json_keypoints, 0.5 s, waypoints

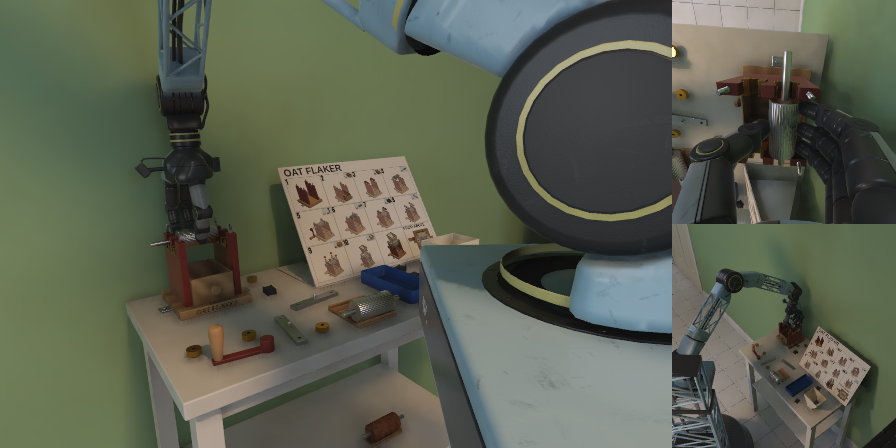R 597 -576 951, -1 0 -100, 64 -77 -1, 33, tips 0 -30 175, 30 27 178, 0 27 178, -30 27 178. Base. Camera 216 295 1155, 9 -97 -22, -100 -9 -4
{"arm": {"points": [598.9, -576.0, 1071.2, 580.4, -555.3, 951.4, 614.6, -596.3, 950.9], "thumb": [0.0, -29.9, 175.4], "index": [30.3, 26.8, 178.1], "middle": [0.0, 26.8, 177.9], "ring": [-30.3, 26.6, 178.3]}, "base": [0.0, 0.0, 0.000]}

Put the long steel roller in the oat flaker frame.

{"arm": {"points": [598.5, -576.0, 1065.2, 584.6, -560.7, 945.4, 609.9, -591.0, 945.1], "thumb": [0.0, -4.0, 165.4], "index": [30.3, 10.9, 173.1], "middle": [0.0, 11.9, 172.9], "ring": [-30.3, 11.4, 173.4]}, "base": [-0.1, 0.0, 0.000]}
